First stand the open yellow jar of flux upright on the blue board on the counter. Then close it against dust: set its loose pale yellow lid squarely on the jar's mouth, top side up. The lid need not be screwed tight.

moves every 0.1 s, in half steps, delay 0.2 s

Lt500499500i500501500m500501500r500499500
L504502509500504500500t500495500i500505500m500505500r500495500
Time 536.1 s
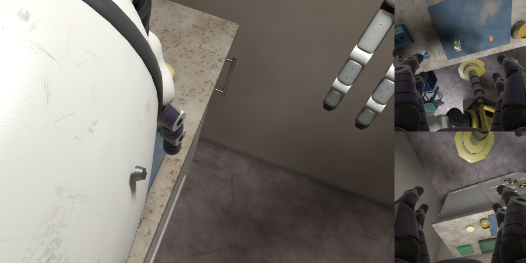C551 R600611385500600501445501417202t529383735i529616735m471616735r471384735e712542419 L491613314500600500556500583202t529617735i529383734m471383734r471617734e481556199

L508504525500512500500t500498500i500501500m500501500r500499500
L513510548500522500500t500493502i500511503m500511503r500489503
L516516570500532500500t500496500i500506500m500506500r500494500
L519520583500536500500t500490499i500510499m500510499r500490499
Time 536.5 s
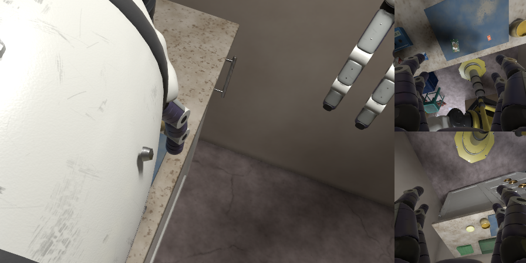C551 R600610385500600501445501417202t529383735i529616735m471616735r471384735e711542419 L492614317500600500561500580202t529613735i529386735m471386735r471614735e481555201

L519518583502536500500t500492499i500507498m500507498r500493498
L520516581504538499500t500492499i500510499m500510499r500490499
L516516578504538499500t500494500i500512500m500511500r500489500
L518516580504536499500t500493500i500512500m500512500r500488500
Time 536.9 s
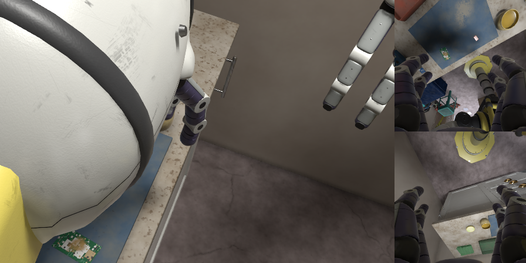C551 R600610385500600501445501417202t529383735i529616735m471616735r471384735e711542419 L496618336499600498582501558174t529601735i529401735m471401735r471599735e481547221

L524518582504536499500t500493500i500512500m500512500r500488500
L526516582504536499500t500492500i500512500m500512500r500488500
L519516583504536499500t500492500i500512500m500512500r500488500
L517516584504536499500t500492500i500512500m500512500r500488500
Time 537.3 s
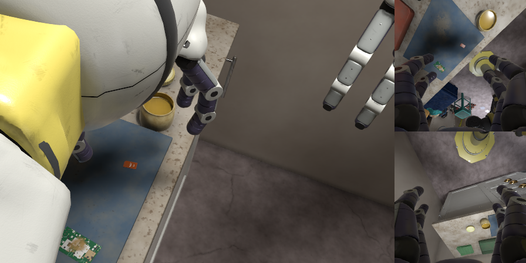C551 R600610385500600502445501417202t529383735i529616735m471616735r471384735e711542419 L500621350500600498593501537152t529592735i529415734m471414734r471585734e482544233

L517516584504536499500t500491500i500512500m500512500r500488500e492512576
L518518580504538501500t500490500i500512500m500512500r500488500e477532577
L516524580504538501500t500490500i500512500m500512500r500488500e477534577
L517534576504536499500t500490500i500511500m500511500r500489500e487528571
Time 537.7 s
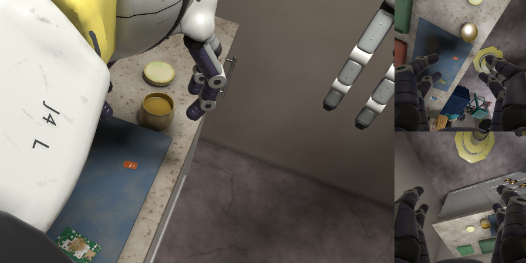C551 R601610385500600502445501417202t529383735i529616735m471616735r471384735e711542419 L504624367500600498599500510126t529581735i529430734m471430734r471570734e482543251

L519542576504536499500t500490500i500505500m500505500r500495500e482540574
L513552565504530499500t500489500i500504500m500504500r500496500e479546563
L509556549504518499500t500488500i500502500e483538545
L506550528504508499500t500495500i500511499m500511499r500489499e488524524
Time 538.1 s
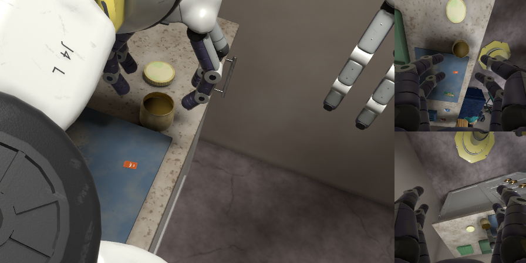C551 R601610385500600502445501417202t529383735i529616735m471616735r471384735e711542419 L507632383500600499599500484101t529568735i529441734m471440734r471559734e479550268

L503538513t500488498i500523496m500523496r500477496e490516506
L500522502t500495500i500504500m500504500r500496500
L498510500t500500501i500490501m500490501r500510501
Lt500504501m500486502
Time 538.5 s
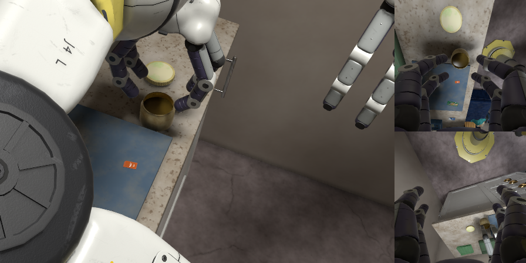C551 R600611385500600501445501417202t529383735i529616735m471616735r471384735e712542419 L508642388500600499597500478070t529553734i529457732m471457732r471543732e476556276

Li500492501
hold
L500508500
L500518500
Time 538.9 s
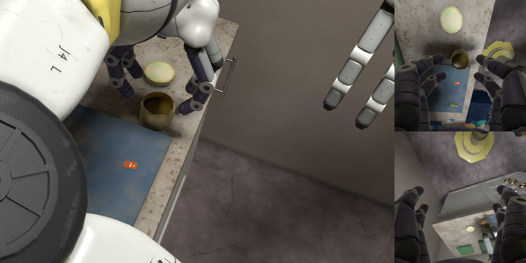C551 R600611385500600501445501417202t529383735i529616735m471616735r471384735e712542419 L508642388500600500598500478088t529557735i529443734m471443734r471557734e476556275

L500538500
L500554502
L500560502
L502556500t500499500i500501500m500501500r500499500e486520507
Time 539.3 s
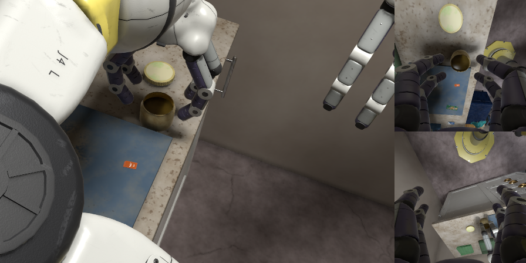C551 R600611385500600501445501417202t529383735i529616735m471616735r471384735e712542419 L508647388500600500598500478089t529557735i529442735m471443734r471557734e475557276

L500542500t500488500i500512500m500512500r500488500e488518505
L500530500e491514502
L500518500t500488500i500512500m500512500r500488500
Lt500488500i500513500m500512500r500489500
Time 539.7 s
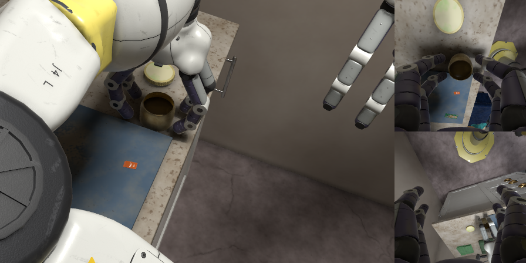C551 R600611385500600501445501417202t529383735i529616735m471616735r471384735e712542419 L508658389500600500598500478076t529550735i529449735m471449734r471551734e473561278

Lt500488500i500513500m500512500r500489500
L500502500t500494500i500512500m500512500r500489500
Lt500502499i500501499m500499500r500496500
Lt500497499i500503499m500501500r500499500
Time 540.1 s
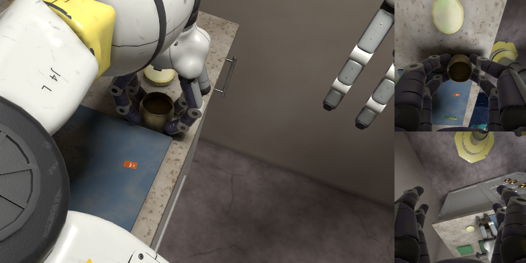C551 R600610385500600501445501417202t529383735i529616735m471616735r471384735e712542419 L508659389500600500598500478047t529536735i529463735m471463735r471537734e473562278

L502496500t500490498i500510497m500509498r500492498
L502484500t500485496i500518494m500517495r500485495
L500466498t500484495i500523493m500521493r500480493
L497450497
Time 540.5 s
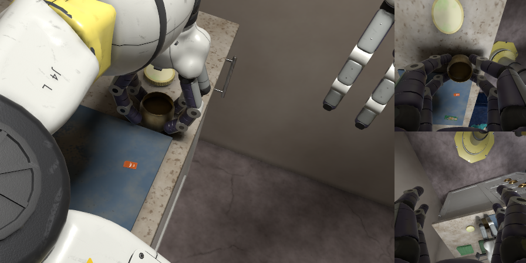C551 R600611385500600501445501417202t529383735i529616735m471616735r471384735e712542419 L508658389500600500598500478045t530535735i529464735m471464734r471535734e473561278

L491452494
L484470490
L483488492
hold
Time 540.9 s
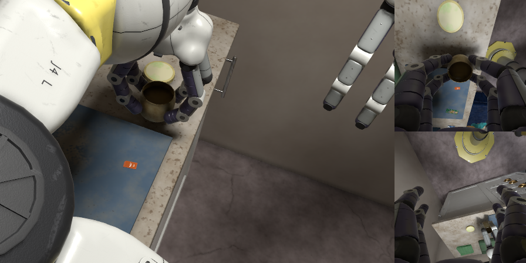C551 R600610385500600501445501417202t529383735i529616735m471616735r471384735e712542419 L507650388500600501598500478044t530534734i529465734m471465734r471534734e474559275

hold
hold
L499498498
L488496489
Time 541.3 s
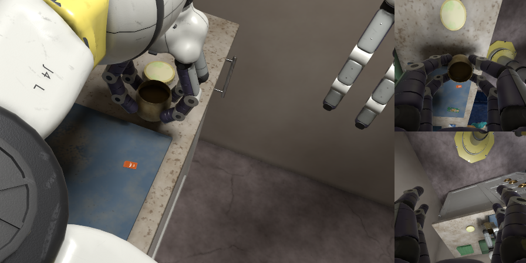C551 R600611385500600501445501417202t529383735i529616735m471616735r471384735e712542419 L506649387500600500598500478044t530534734i529465734m471465734r471534734e473559274

L476492480
L453490464e477516459
L435490454e472522446
L420494448e470526437
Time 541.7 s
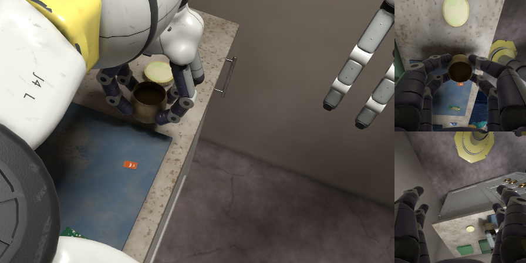C551 R600611385500600501445501417202t529383735i529616735m471616735r471384735e712542419 L502648384500600500598500478044t530534734i529465734m471465734r471534734e473559272

L417498445e472528438
L425510451e476528447
L438524456e480528456
L460538470e484524473
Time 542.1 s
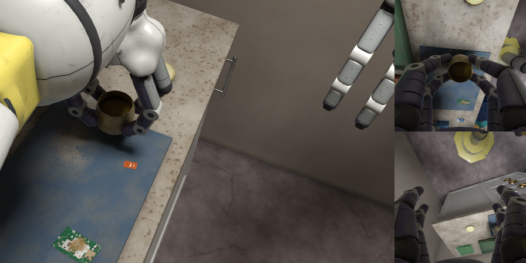C551 R600611385499600501445501417202t529383735i529616735m471616735r471384735e712542420 L486647373501600501598500478044t530534734i529465734m471465734r471534734e466565259

L477540486e490518491
L493534496
L498524500t500489497i500516496m500515496r500486496
L500512500t500496499i500505499m500505499r500495499
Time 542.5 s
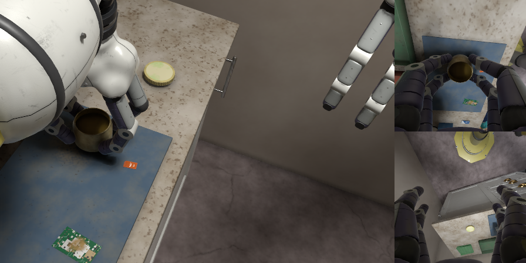C551 R600611385500600501445501417202t529383735i529616735m471616735r471384735e712542419 L479655368501600501598499478044t530534734i529465734m471465734r471534734e462570251

L500506498t500501500i500499500m500499500r500501500
L500504498t500503500i500497500m500497500r500503500
Lt500505500i500496500m500495500r500505500
Lt499518500i500483500m500483500r500518500
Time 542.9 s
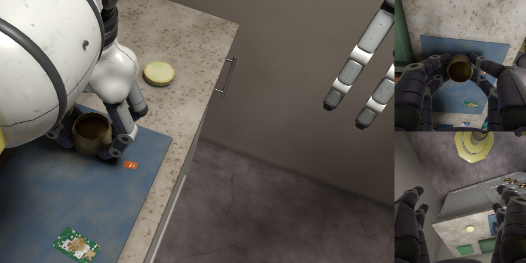C551 R600610385500600501445501417202t529383735i529616735m471616735r471384735e711542419 L479657368500600500598500478047t530536735i529463735m471463734r471535734e462571252

Lt499522500i500478499m500480500r500521500
Lt500515500i500484499m500486500r500515500
Lt500505500i500494500
L500498500
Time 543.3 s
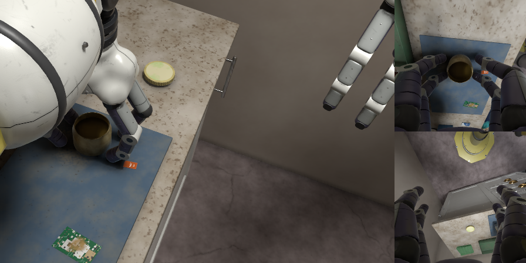C551 R600611385500600501445501417202t529383735i529616735m471616735r471384735e712542419 L479658368500600500598500478086t529556735i529445734m471446734r471554734e462571251

L500484500
L500464502
L502438507
L508424516
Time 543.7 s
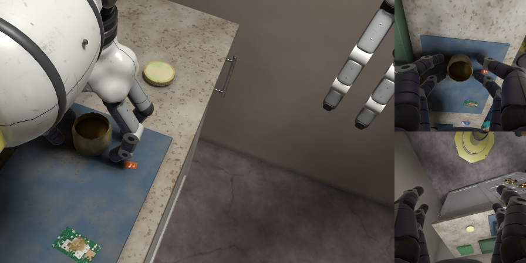C551 R600611385500600501445501417202t529383735i529616735m471616735r471384735e712542419 L478656368500600500598500478090t529558735i529442735m471443734r471557734e462571251

L524438539e521468540
L538460565502500500500e524470563
L548486583e528474581
L550500592502500500500e531480586
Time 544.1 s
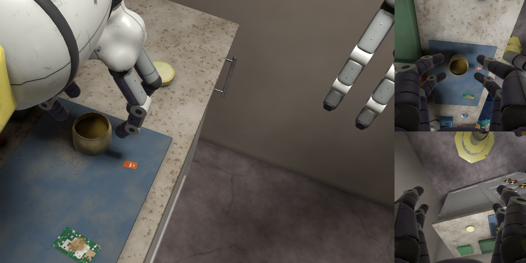C551 R600610385500600501445501417202t529383735i529616735m471616735r471384735e711542419 L482642373500600501598500478090t529558735i529442735m471443734r471557734e466565254

L551504595504500499500e531484584
L550504592506500499500e531488577
L548500592508500500500e529490575
L548502592e530496573
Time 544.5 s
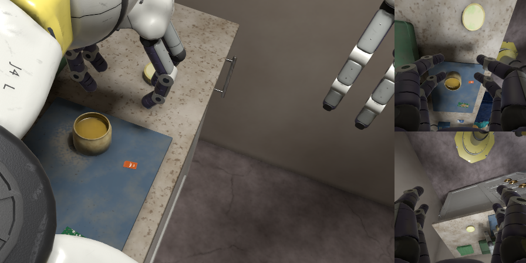C551 R600611385500600501445501417202t529383735i529616735m471616735r471384735e711542419 L492641392501600502598499478090t529558735i529442735m471443734r471557734e472560273

L540504582508500500500e522506563
L534508564e498538553
L530508555e475574552
L526516547506502499500e467590550
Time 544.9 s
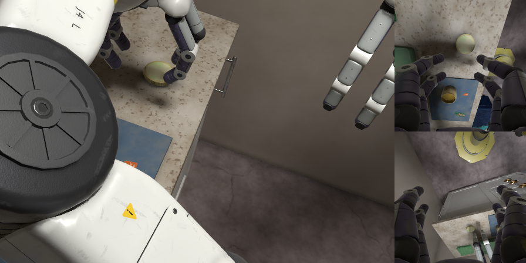C551 R601611385500600501445501417202t529383735i529616735m471616735r471384735e711542419 L501642411501600504598500478090t529558735i529442735m471443734r471557734e478562292

L521524540e468598546
L517528531504500499500e472596541
L510528517e482560522
L507528506e490526506
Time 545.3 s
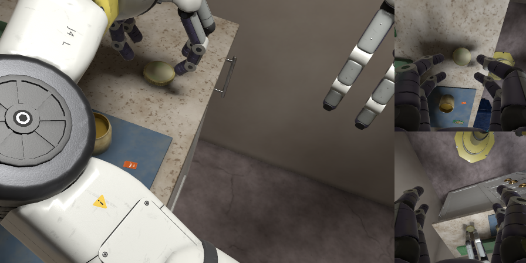C551 R600611385500600501445501417202t529383735i529616735m471616735r471384735e712542419 L506644419501600507597501478090t529558735i529442735m471443734r471557734e474575300

L502516500e497504497
L502508499
hold
hold
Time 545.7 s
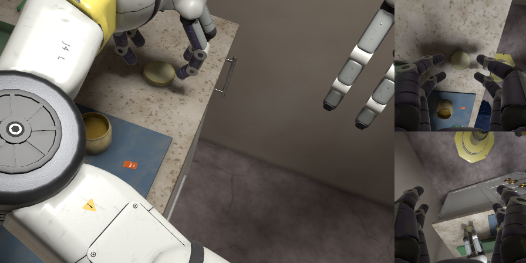C551 R600610385500600501445501417202t529383735i529616735m471616735r471384735e712542419 L507649420501600507598501478090t529558735i529442735m471443734r471557734e472583303

L498512501e500494498
L497528503e501492496
L501544504
L503552505t500494500i500506500m500506500r500494500
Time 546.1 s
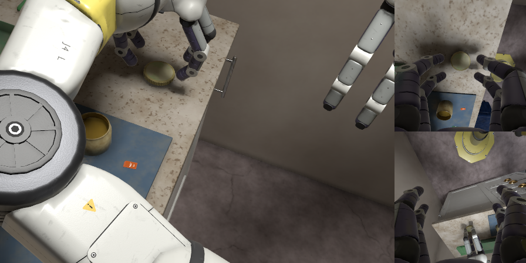C551 R600610385500600501445501417202t529383735i529616735m471616735r471384735e712542419 L507650420501600508598501478090t529558735i529442735m471443734r471557734e472582303

L503546503t500488500i500512500m500512500r500488500
L502530500t500488500i500512500m500512500
L500514500t500488500i500512500m500512500r500488500
Lt500487500i500513500m500512501r500489501
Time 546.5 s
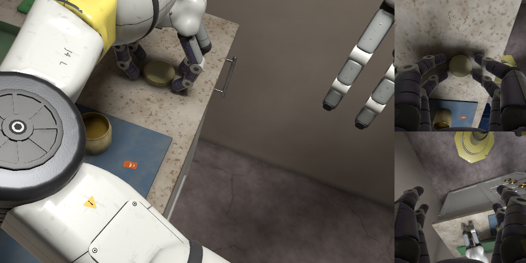C551 R600611385500600501445501417202t529383735i529616735m471616735r471384735e712542419 L508660421501600507598500478073t529549735i529450735m471451735r471549734e472584303

Lt500488500i500513500m500512500r500489500
Lt500494500i500506500m500511500r500489500
Lt500500499i500501500m500501500r500499500
L500504498t500496498i500505498m500505498r500497499
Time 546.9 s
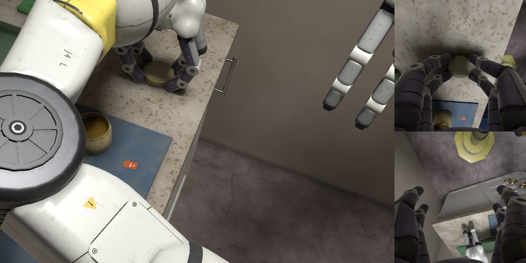C551 R600611385500600501445501417202t529383735i529616735m471616735r471384735e712542419 L507660421501600507598501478046t529535735i529464735m471462735r471538735e472584303

L500492498t500493498i500510497m500509497r500493498
L500476498t500491498i500513496m500513496r500490497
L500450498m500512497r500489497e502492499
L499440496i500511497e500500500
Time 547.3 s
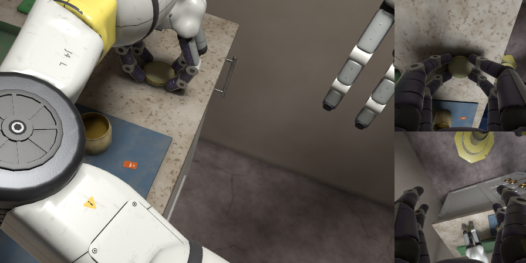C551 R600611385500600501445501417202t529383735i529616735m471616735r471384735e712542419 L508659421501600507598501478044t530534734i529465735m471463734r471537735e472584303

L494454490
L492476484
L493490486e499488487
hold
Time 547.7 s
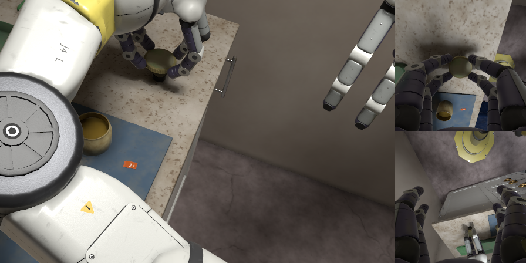C551 R600611385500600501445501417202t529383735i529616735m471616735r471384735e712542419 L507649420501600508598501478043t530534734i529466734m471464734r471537734e472583302

hold
hold
L491490486e500482484
L479480466e498460458
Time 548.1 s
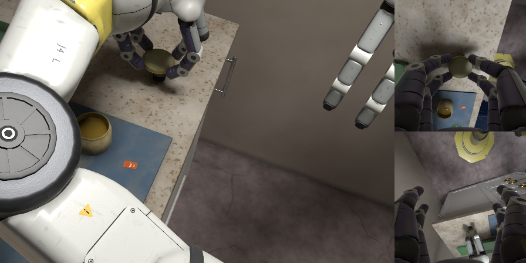C551 R600611385500600501445501417202t529383735i529616735m471616735r471384735e712542419 L506649418501600508598500478043t530534734i529466734m471464734r471537734e471581300

L465468438e493444428
L456462419e483456409
L450462408e471482405
L445468403e465502405
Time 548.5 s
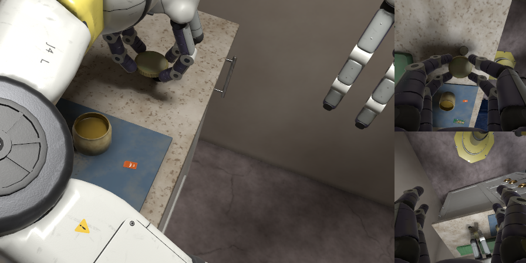C551 R600611385500600501445501417202t529383735i529616735m471616735r471384735e712542419 L501644410501600508598501478043t530534734i529466734m471464734r471537734e471574293

L441478402e464514409
L439486401e466522410
L445496404e478508410
L452504410e488498413
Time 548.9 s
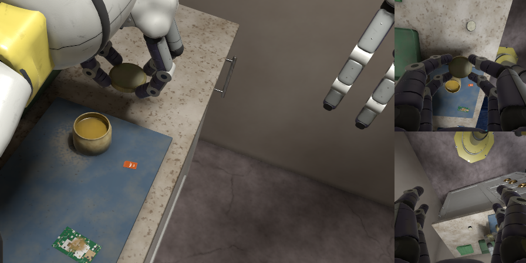C551 R600611385499600501445500417202t529383735i529616735m471616735r471384735e712542420 L489638387501600510598501478043t530534734i529466734m471464734r471537734e462575266

L459508422
L465514438
L474520461
L484520480
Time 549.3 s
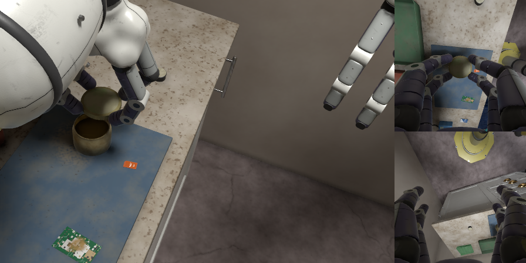C551 R600610385499600501445501417202t529383735i529616735m471616735r471384735e712542420 L480640371501600510598501478043t530534734i529466734m471464734r471537734e459577249

L494512492
hold
hold
hold
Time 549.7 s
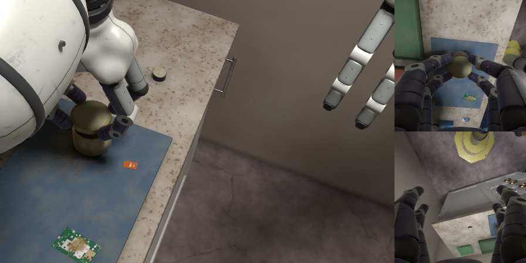C551 R600611385500600501445501417202t529383735i529616735m471616735r471384735e712542419 L478642368502600508598500478043t530534734i529466734m471464734r471537734e458579247

L502512500
L502522500
L502526500
L501522502
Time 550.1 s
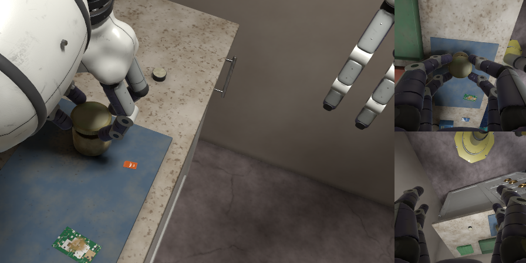C551 R600610385500600501445501417202t529383735i529616735m471616735r471384735e712542419 L478644368501600508598500478043t530534734i529466734m471464734r471537734e458578247

L501518502
L500514502
L500508500
hold
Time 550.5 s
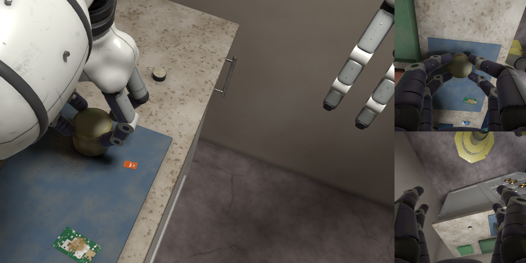C551 R600611385500600501445501417202t529383735i529616735m471616735r471384735e712542419 L479648368501600508598500478042t530534734i529466734m471464734r471537734e458580247

L500504500
hold
Lt500495499i500508498m500508498r500492498
Lt500498499i500503499m500503499r500497499
Lt500501500i500499500m500499500r500501500
Lt500503500i500497500m500497500r500503500
Lt500505500i500495500m500495500r500505500
Lt500519500i500482500m500483500r500517500
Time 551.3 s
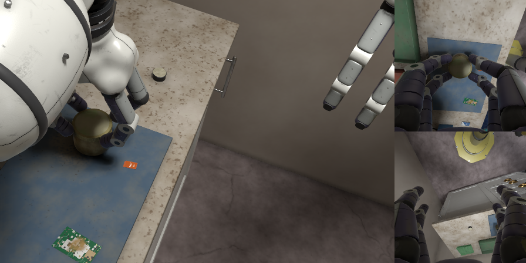C551 R600611385500600501445501417202t529383735i529616735m471616735r471384735e712542419 L479648368501600508598500478045t530535734i529464734m471462734r471538734e458580247

L500498500t499522500i500477500m500479500r500519500
L500484500t499515500i500484500m500486500r500513500
L502470500i500494500m500495500e503494505
L502446500e507486506
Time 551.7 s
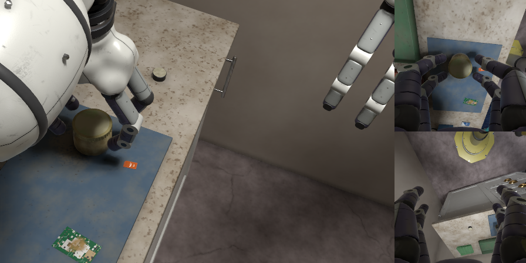C551 R600611385500600501445501417202t529383735i529616735m471616735r471384735e712542419 L479649368501600508598500478085t530556734i529445735m471444734r471555734e458580247

L502428500e512476509
L501416502e516466510
L502414500e518464512
L502426500e516468512
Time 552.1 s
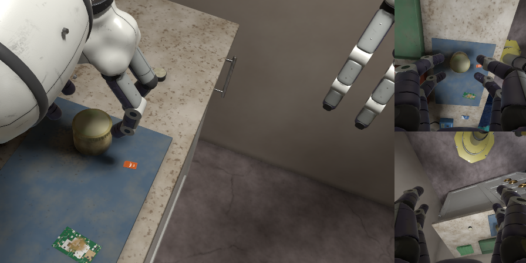C551 R600611385500600501445501417202t529383735i529616735m471616735r471384735e711542419 L479637368502600508598500478090t529557735i529442735m471442734r471557734e459577248

L500438500e514476512
L500456500
L500470502
L500486502
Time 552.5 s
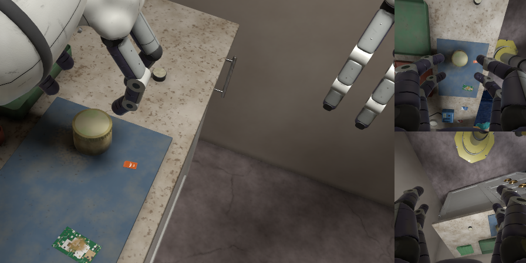C551 R600611385500600501445501417202t529383735i529616735m471616735r471384735e711542419 L479622368502600508598500478090t529557735i529442735m471442734r471557734e462571250

hold
L498500500
hold
hold
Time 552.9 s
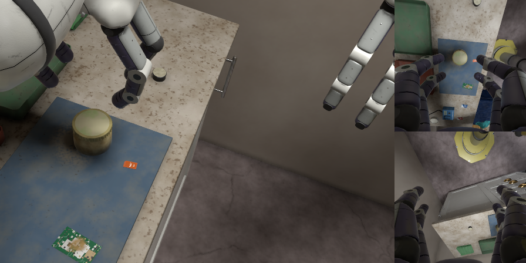C551 R600611385500600501445501417202t529383735i529616735m471616735r471384735e712542419 L479619369501600508598500478090t529557735i529442735m471442734r471557734e463569251

hold
hold
hold
hold
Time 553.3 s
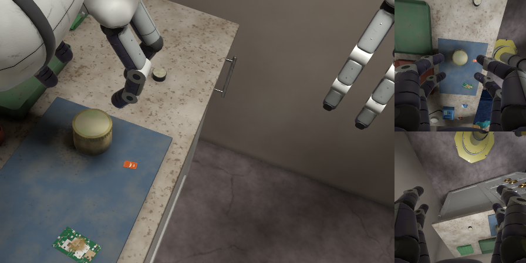C551 R600611385500600501445501417202t529383735i529616735m471616735r471384735e712542419 L479619369501600508598500478090t529557735i529442735m471442734r471557734e463569251

hold
hold
hold
hold
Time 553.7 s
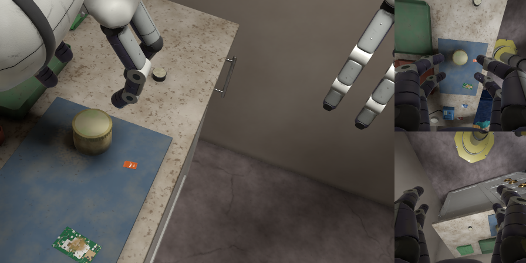C551 R600611385500600501445501417202t529383735i529616735m471616735r471384735e712542419 L479619369501600508598500478090t529557735i529442735m471442734r471557734e463569251

done
